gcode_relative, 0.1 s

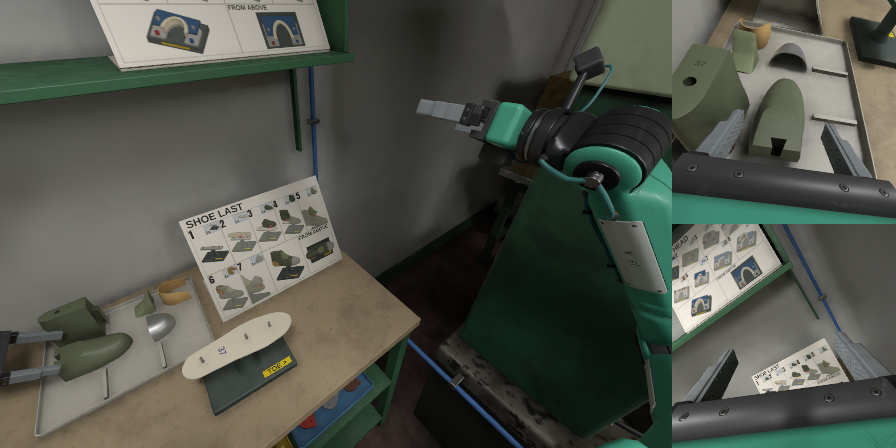R 538 -301 566, 91 40 -7, 34 -86 -39, 110. L 626 516 78, 30 -78 -55, -94 -35 0, 89. Base. Head -14 37. Camera 138 -20 706, 77 -20 -61, -25 -97 0

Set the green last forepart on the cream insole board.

T2 G91 G1 X3.2 Y-9.7 Z-10.0
